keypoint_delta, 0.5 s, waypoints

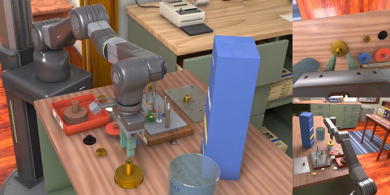R -27 746 954, 0 100 0, -41 0 91, 34. Base. Camera 850, 2 52 85, 100 -3 0

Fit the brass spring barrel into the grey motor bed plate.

R505525492501500499501500499
